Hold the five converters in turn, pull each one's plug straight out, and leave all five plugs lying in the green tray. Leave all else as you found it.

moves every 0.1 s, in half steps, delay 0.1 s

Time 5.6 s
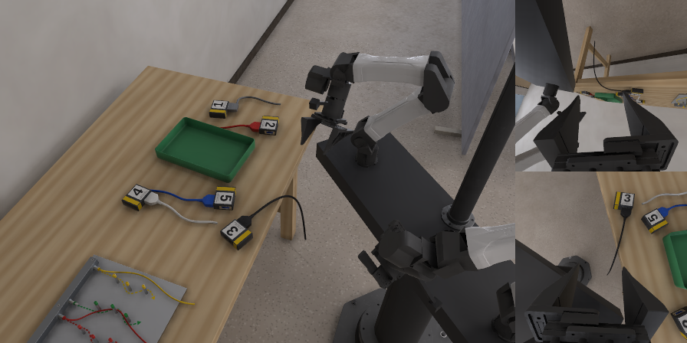C547 R531733483475587457422509561075 L564746398465568564428524435075

hold
R492500509505500503500 L502500499499502502500
R479502521512498505500 L504500499493504506500
R458504542524496510500 L508502498488508510500
R437508567536496516500 L515506500483512513500
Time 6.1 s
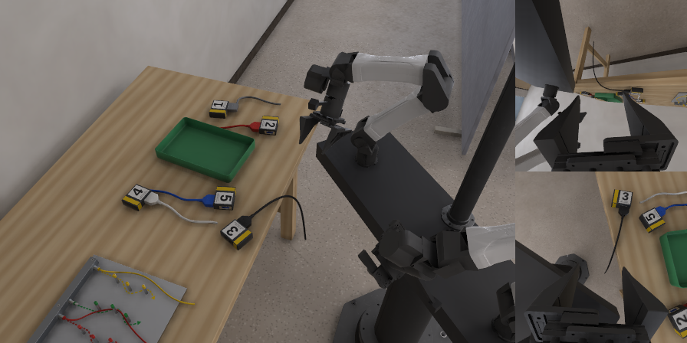C547 R528734487474589462421503561075 L564746398464569563425519436075

R420516595549494519500 L521508500476516518500
R412526618560494513500 L521506500469520522500
R413528635569492508500 L518502499464526527500
R420528643574492503500 L518502497461528531500
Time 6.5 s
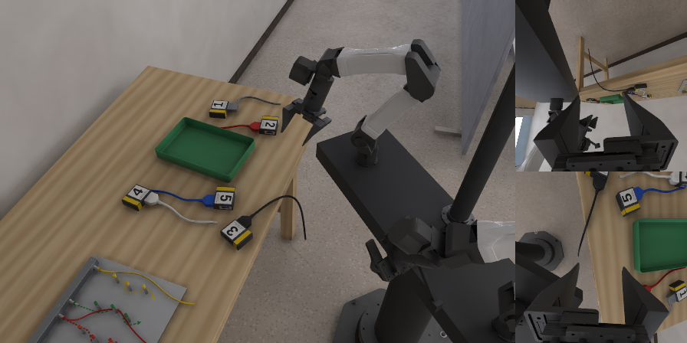C547 R513739507468595495418475552075 L566746399461574555416496446075

R434528647577490493500 L519502494457532532500
R450530645578490481500 L519500492452534533500
R466530636574490469500 L518496490448536536500
R481530623568490461500 L518494490446538537500
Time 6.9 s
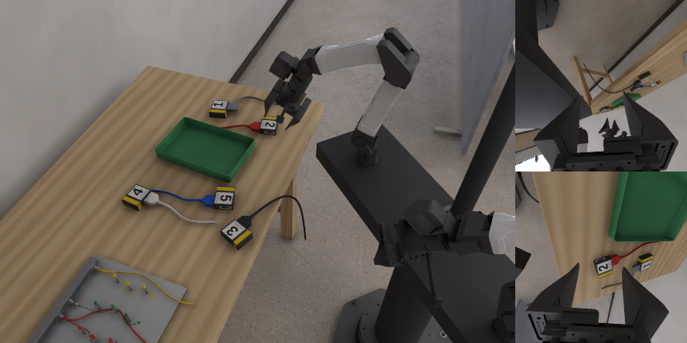C547 R504746535478588541411464529075 L569746398453578541412462471075

R487534610560488451500 L516488491443540538500
R492538598550490445500 L513484494438540537500
R492544590536494447500 L511482495441536534500
R488550585522500454500 L511482497447532531500
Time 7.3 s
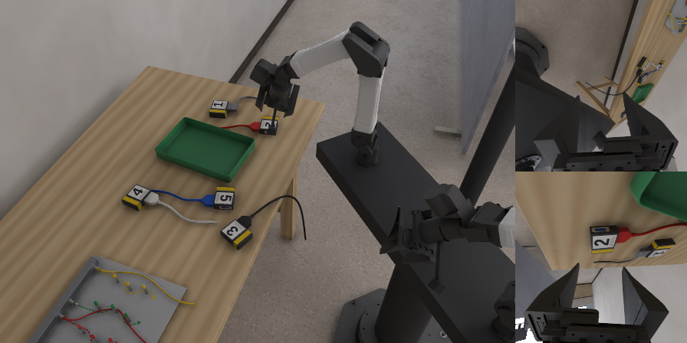C547 R503753555503573569402490515075 L570742398441577525424437513075

R485548567511502467500 L510488497459524523500
R488540552504504480500 L508492498471516515500
R497526530503504489500 L507498496483508507500
hold
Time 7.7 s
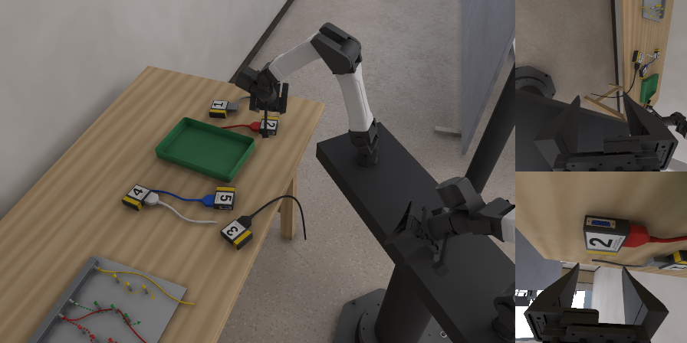C547 R501761564515568572401505516075 L571739398434573518435433535075

hold
hold
R506514507501502496500
R511526507
R514538511501502496500
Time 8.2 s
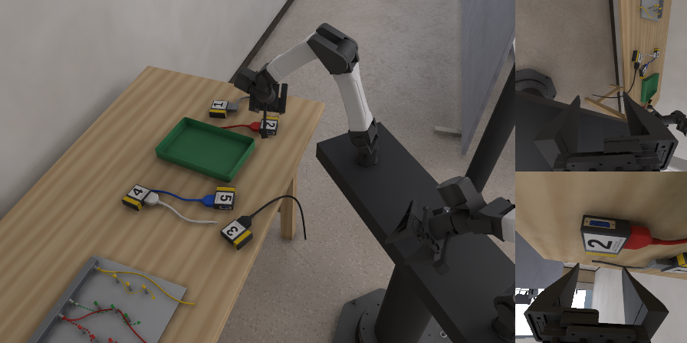C547 R501762564517568571402506517075 L571739398434573518435433535075

R516546512
R516548510499502496500
R515544508
R510534505499502496500
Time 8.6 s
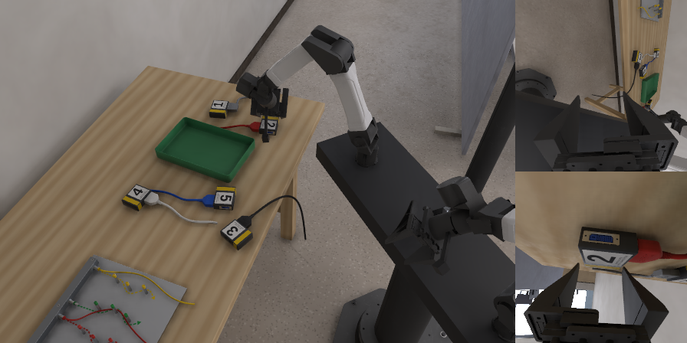C547 R503769566517568571402507518075 L571739398434573518435433535075

R507524504
hold
hold
R504508501499500498460
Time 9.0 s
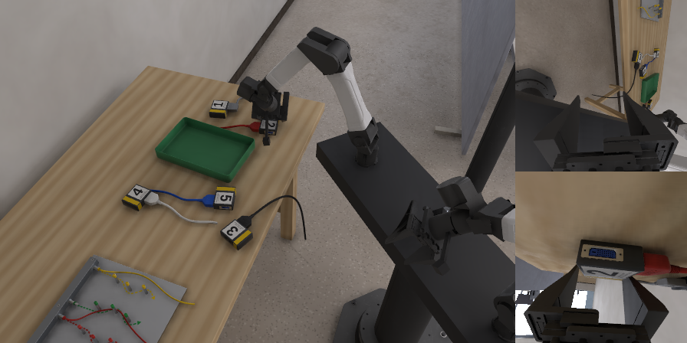C547 R503772567518568571402507518075 L571739398434573518435433535075

R504508501499500498460
R508510500499500496460
R508510500499502496490
R508510500499502496490
R509508502499500496490
R508508500499500496500
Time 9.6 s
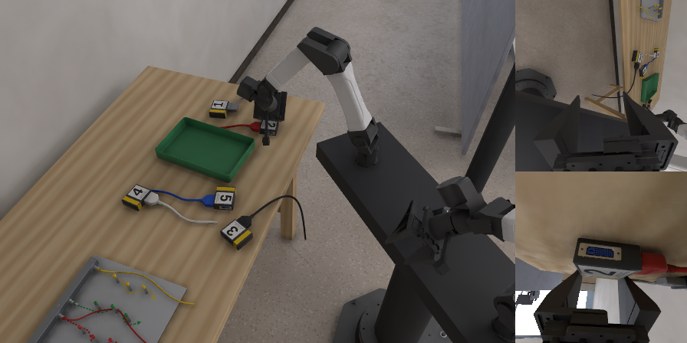C547 R503772567517568571402507518060 L571739398434573518435433535075

R508510500
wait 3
R498478507502502501500 L504504501498504499483
R489446514506502505500 L505500509500508500500
R486410517506502507500 L500494521502512501500
R485380513 L490488536503516503500
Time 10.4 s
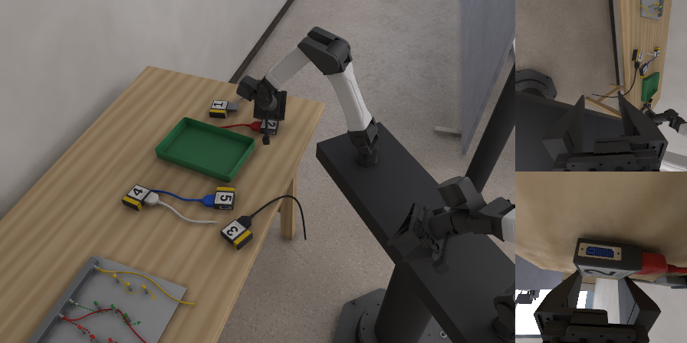C547 R503769567518568571402508518060 L572739399435573520436433537058

R489358499505496509500 L469486551502518501500
R499358475497490505500 L454484564501520502500
R527394431486480494500 L467466571509526508500
R551440391474468483500 L492452565515532514500
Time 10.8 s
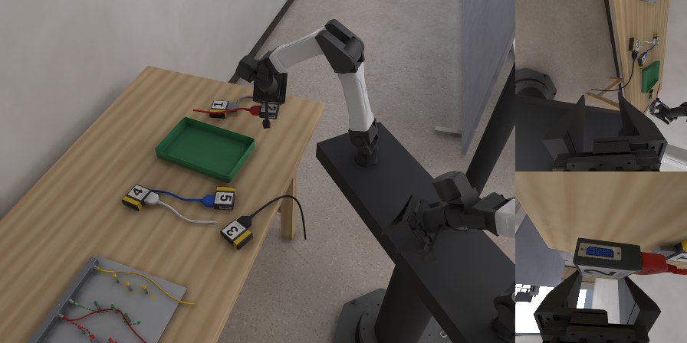C547 R504747564516570570401508514060 L567737409438573528441433544058

R565476368466460479500 L515450550515534514500
R563494364462458478500 L525458543513534515500
R562506364457458482500 L531466534512530513500
R559512363452458481500 L530468531512528513500
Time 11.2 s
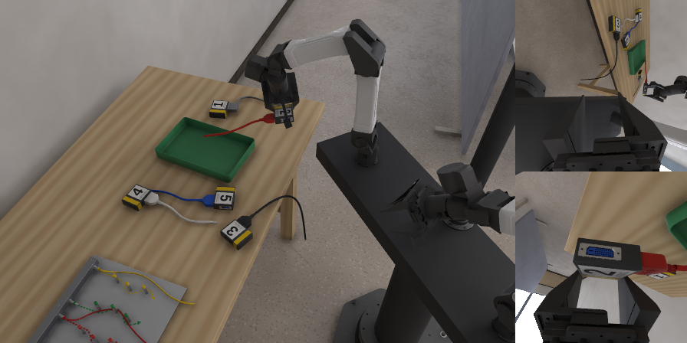C547 R515743539511583555404523484060 L569729418439564547457424548058

R562514364451460481500 L525468528512524511500
R562516360448460480500 L525470526510522512500
R569512362446462479500 L523474522510520512500
R572508365445462477500 L521476521509518510500
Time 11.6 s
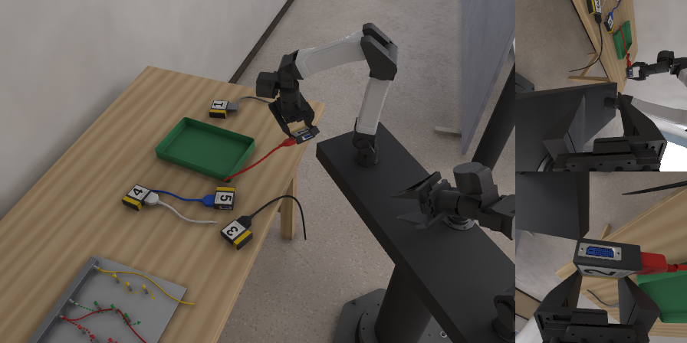C547 R527747512511596527416524451060 L574723423443556560470418548058

R575500367443464476500 L518478520509518510500
R579490368440466474500 L516478518507516510500
R586480370439466470500 L515482516507514508500
R592472374440466466500 L513482517507514508500
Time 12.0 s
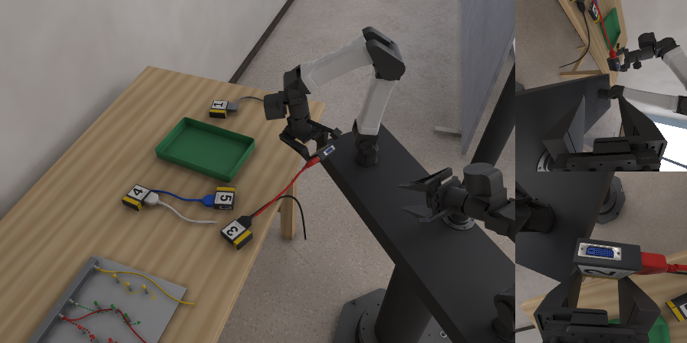C547 R540748486524597493433512427060 L577718426447549569480414546058

R597464379439466464500 L509486516507512508500
R601458384440466462500 L507490515506512507500
R603450390442462461500 L503498516504510505500
R600444397445462462500 L498506515501508504500
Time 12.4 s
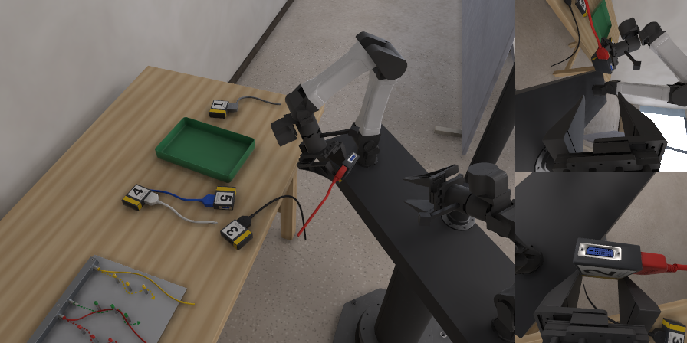C547 R557742463548581466454491412060 L578716429450545574486411544058

R594442409448464467500 L491510513
R581446423456468472500 L488512510
R559458445468474478500 L489510505
R538468459477482486500 L493508504
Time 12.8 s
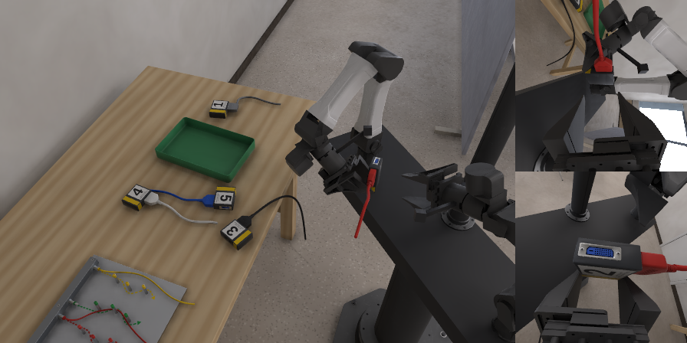C547 R573733447570559459472470409060 L577717431451544576489411544058

R520476475485492492500
hold
L498504501
hold
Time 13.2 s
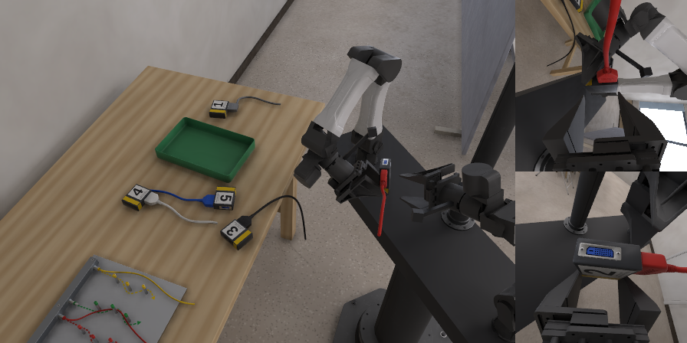C547 R576731444574555461477465409060 L576717431451544576488411544058

hold
L488492510503502503500
L479482519506502505500
L465482529506500505500
L457484536506500505500
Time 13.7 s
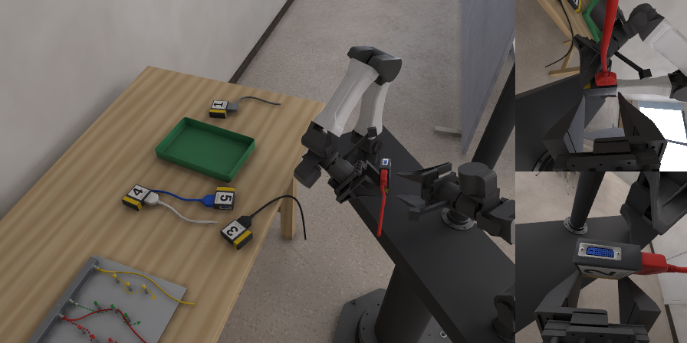C547 R576731444574555461477465409060 L573716434451543576489410543058

L454490535
L459494529504502505500
L471496523
L482496516
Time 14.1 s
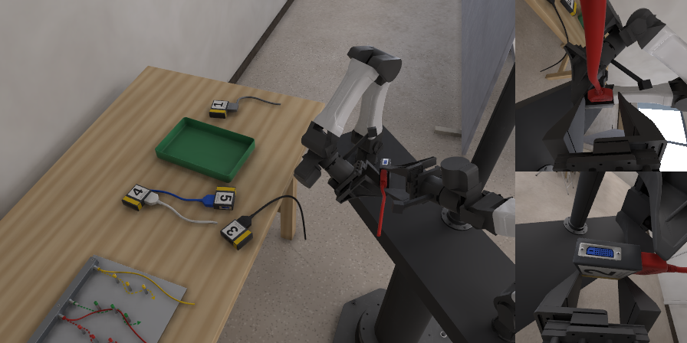C547 R576731444574555461477465409060 L566717439451541577491410542058

hold
hold
L493490506502500501460
L493490506502500501460
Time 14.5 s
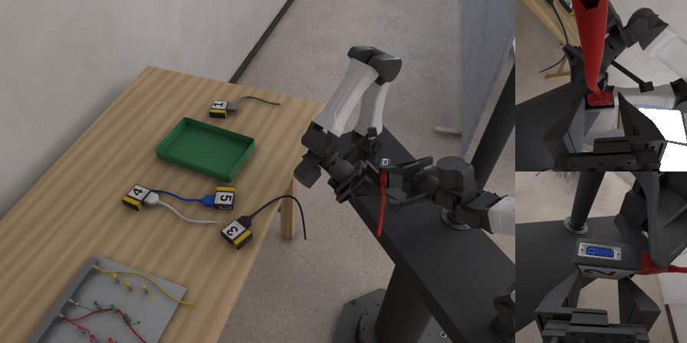C547 R576732444574555461477465409060 L566718440451541577491410542056

L493490506503500503460
L493488504503500503460
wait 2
R507498504501498496500 L478476490504490507500
R514508519506492498500 L465462475506480513500
R518516532508488500500 L454450464508474519500
R523524543513484502500 L443436450507466523500
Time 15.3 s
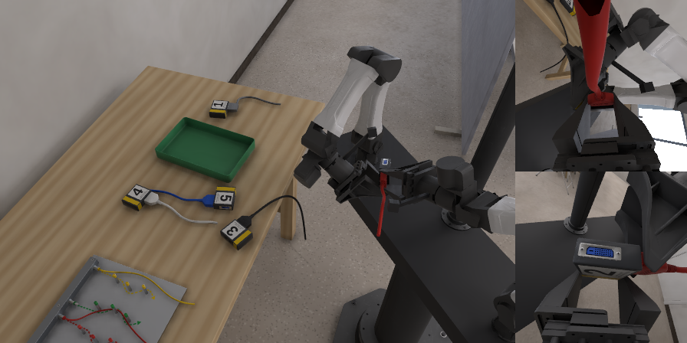C547 R576732444574555461478465409060 L565717439450541576490410542039

R526528553516480504500 L432424435508456527500
R527534563517474507500 L422414421509448531500
R528538571517470509500 L413402405510440534500
R531542581521464513500 L402392390512432538500
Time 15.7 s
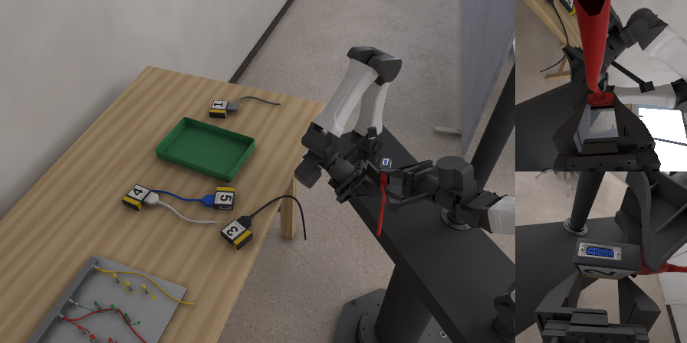C547 R577732445575554462478466408060 L565717439449541576490410542039

R532548591523460514500 L395382375513424542500
R534550598524456516500 L390372362513416544500
R532550599524454518500 L386370359514416546500
hold
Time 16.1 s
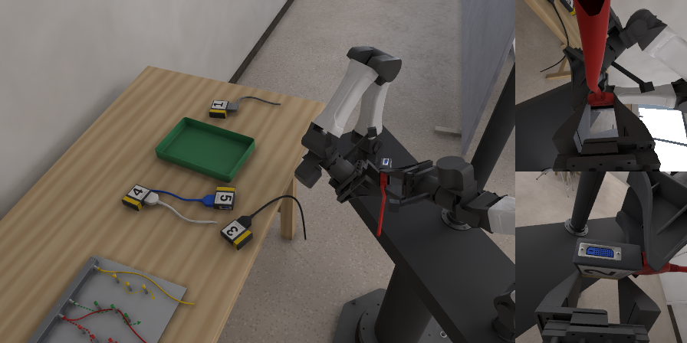C547 R579735449575558469485469406060 L560715433439539569488410542039

R514514546512480505500 L456412444511462528500
hold
hold
hold
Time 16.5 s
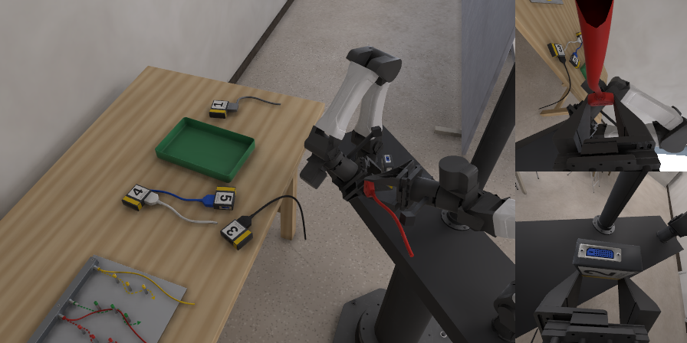C547 R581739457575563481498474403060 L551704421420527553492407535039

L498480499504498507500
R500494506504500499500 L496482501506498505500
R485492507504506505500 L492494507508498498500
R464490507505516515500 L486506510512496490500
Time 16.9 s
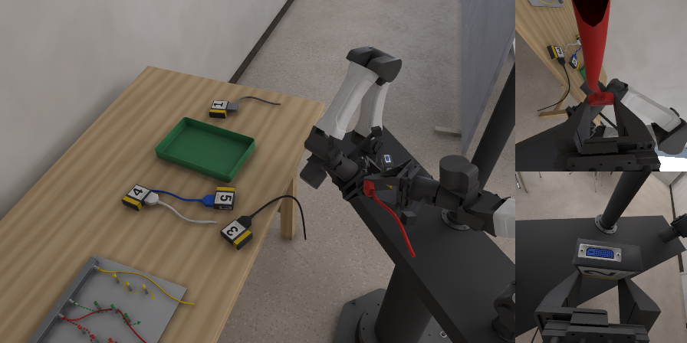C547 R580739457574564482498475403060 L551703421419527553491406534039

R434492511506528527500 L479516515519494480500
R413496522513538536500 L474522516526492469500
R397504546525544543500 L467528516534486461500
R394514570537548545500 L465534517541482454500
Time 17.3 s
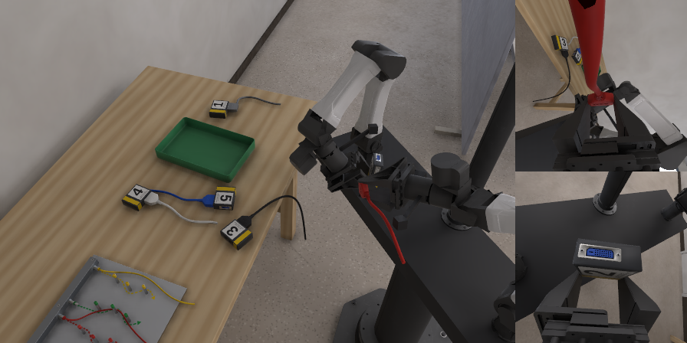C547 R566740461555580475484480403060 L547709424422533553474406521039

R396524592545548545500 L466540519543480449500
R402530605551544543500 L466544521545478447500
R408532618558540539500 L467546522546474446500
R416530623561538536500 L468546524546472444500
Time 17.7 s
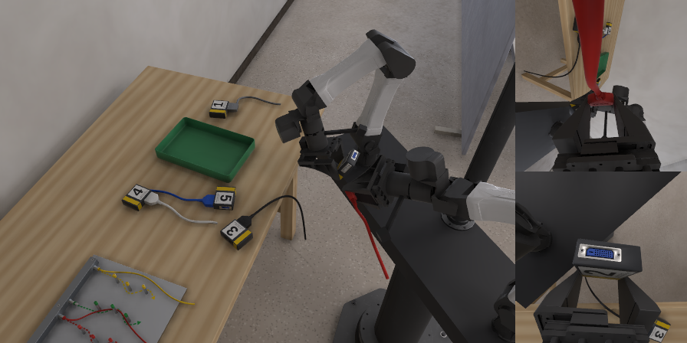C547 R546747479522597492459502409060 L541718427428544553442419489039

R421526626562536532500 L470544526546470444500
R429522624562534525500 L471540530546468444500
R434518622558534520500 L474538531546466444500
R437510617554534521500 L472538531545464442500
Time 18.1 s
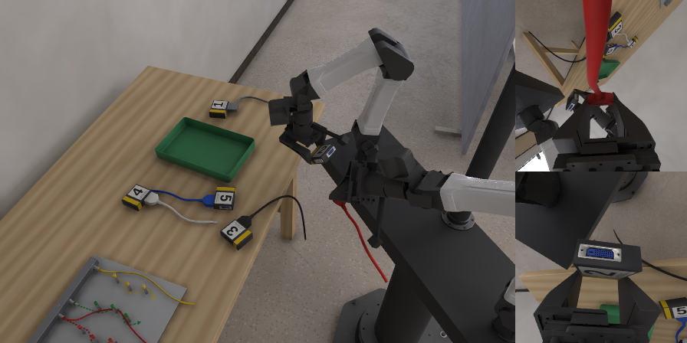C547 R532752504506595532436528428060 L537727432436554554424454455039

R437500609549534523500 L474534531543464443500
R437496603542536523500 L472532533544464445500
R438498598536538523500 L473528535546462444500
R443500595532538524500 L472526533543462443500
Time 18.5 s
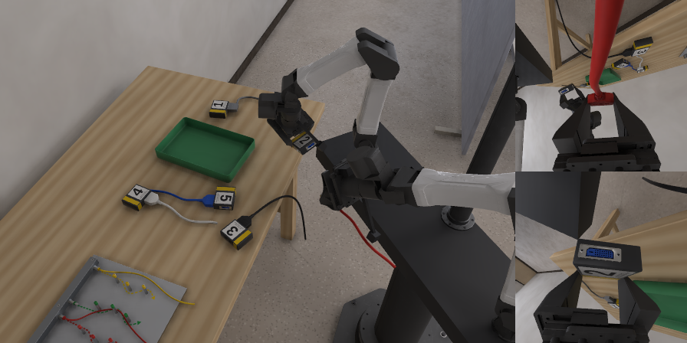C547 R520753525504581558418536456060 L532734438444561556429501429039

R446502591528538523500 L472522533543462441500
R448502591522538525500 L469520535541462442500
R451506588518538526500 L468518533541460442500
R456508582516536525500 L466516533539460442500
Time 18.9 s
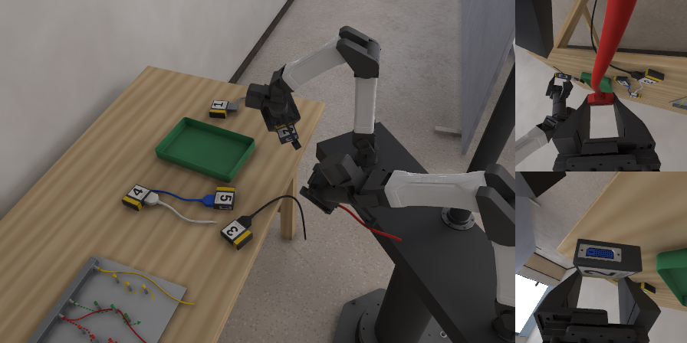C547 R510755541508572569405527483060 L527739445453564561459545421039

R461514579513532521500 L464514532539460442500
R464516576513528521500 L461512531538462440500
R471520569510526520500 L460510527540462438500
R477522561509522516500 L457508525538462438500
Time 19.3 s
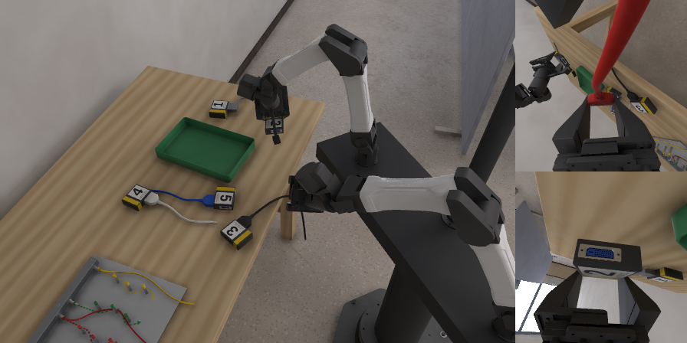C547 R504758555513569572401514504060 L521741451462565566503572431039

R481524554508518512500 L457508523537462437500
R487526546507514510500 L456508522535462437500
R494532537506510507500 L455508518535464435500
R500538529503508503500 L455510516533466436500
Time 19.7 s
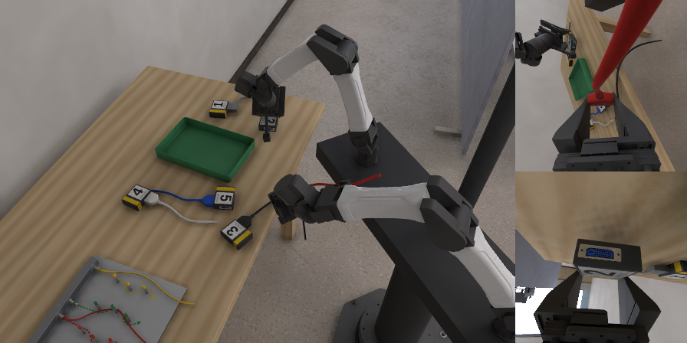C547 R502764563515568572401507515060 L513742455470562573550575456039

R508544520502504499500 L456512513532468438500
R515544514 L463512509529472443500
R513538509 L468512505524478453500
R507528508499502498500 L474508504517484466500
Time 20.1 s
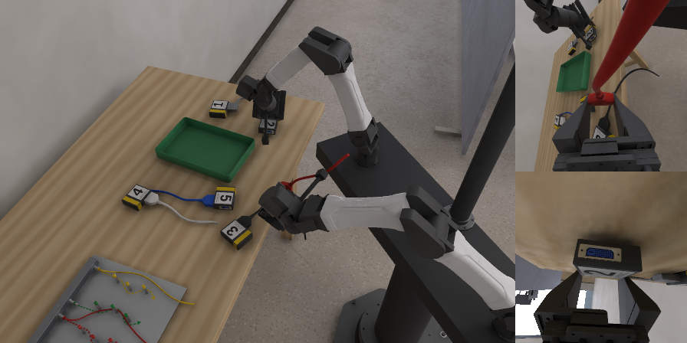C547 R503772567516567572402506517060 L505745458479557580584552486039

R506524507 L484506501510492478500
R507526504 L492502500507496488500
hold
R509526502497502497515
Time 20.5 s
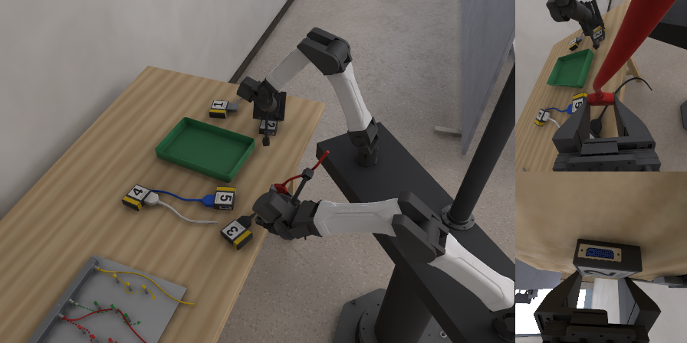C547 R502772567516567573402506517060 L503745458481556581590544491039

R510530499
R510530499495502497500
R506530498494502500500
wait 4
R499506498496502501500
R494480495499502502500
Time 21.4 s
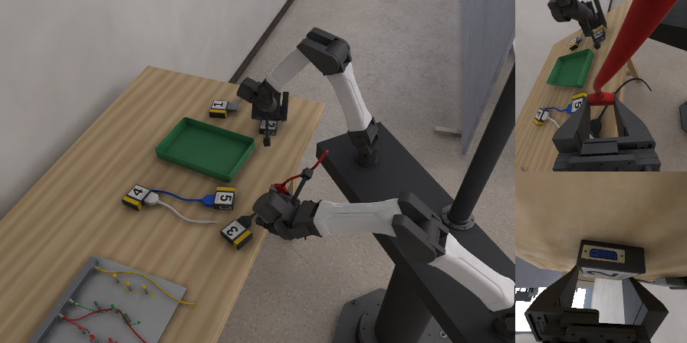C547 R503772567517566573402508516075 L503745458481556581590544491039

R490444488499500504500
R488410474500498508500
R483402438493492519500
R487418402482484530500
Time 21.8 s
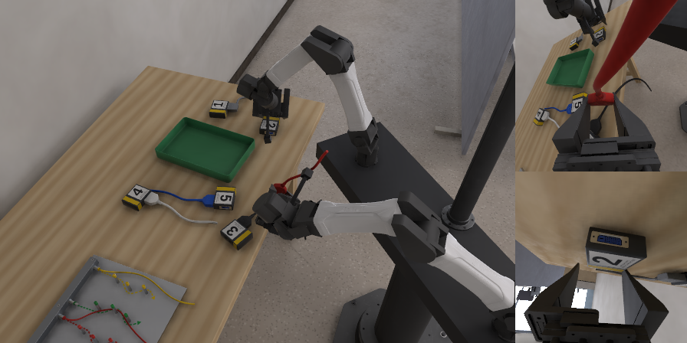C547 R503763563517567572402508516075 L503745458481556581590544491039

R494446375472478540500
R503468359465476544500
R509478355456476542500
R512472354451476538461
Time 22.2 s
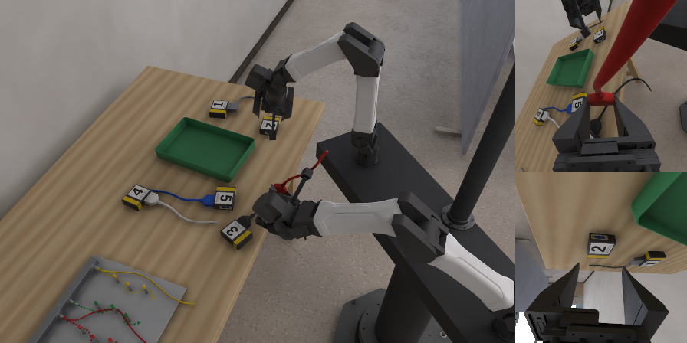C547 R501752539487580558402482503075 L503745458481556581590544491039

R510466353445476533500
R511462348440476529500
R513462350438476523500
R520458352437474519500
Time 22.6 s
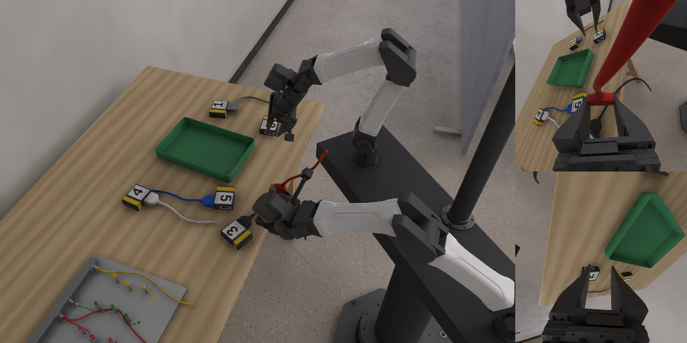C547 R502745511461589522408460498036 L503745458481556581590544491039

R528452352433472514500
R534448356434472509500
R541444360433470506500
R545448365434470503500
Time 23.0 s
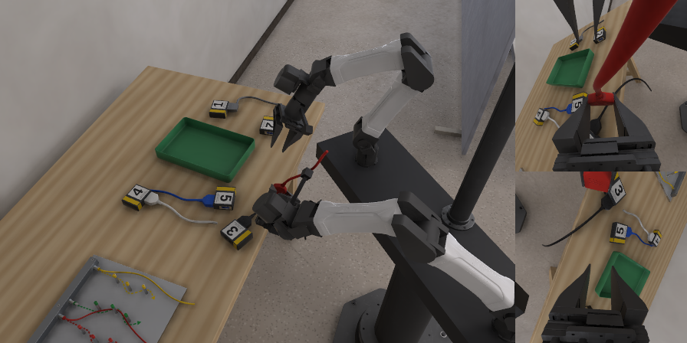C547 R506735483451584475413450502036 L503745458481556581590544491039

R533476373445474498500
R517508384458480494500
R500530410477488494500
R488536441
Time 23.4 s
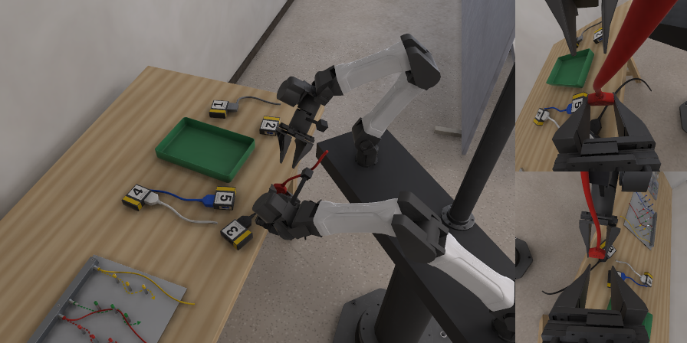C547 R510731460458570442413452505036 L503745458481556581590544491039

R488532466
R492524481
hold
R499510496500502500464
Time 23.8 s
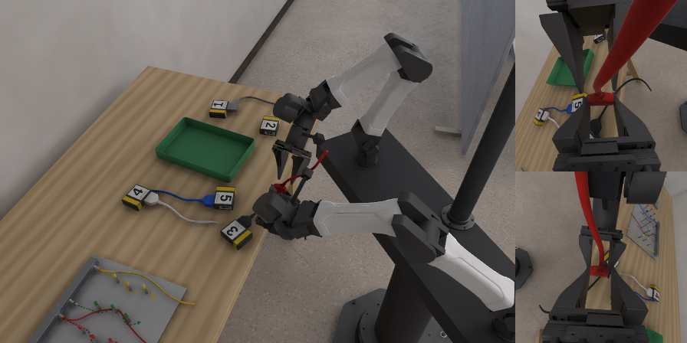C547 R508735454459569440412452504036 L503745458481556581590544491039

hold
hold
hold
hold
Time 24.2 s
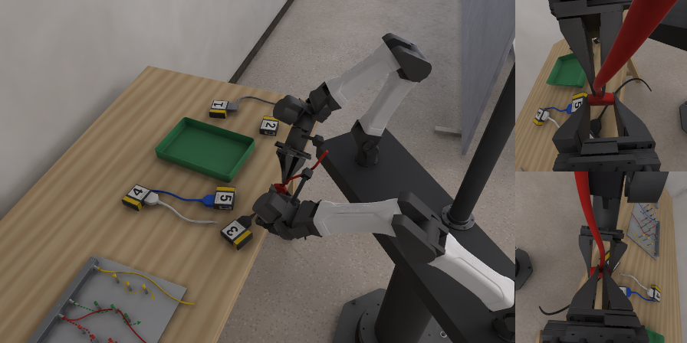C547 R508736453459568440412452505007 L503745458481556581590543492039

hold
R502504499 L498508499501500498525
L499514498
hold
L499514498501500496500
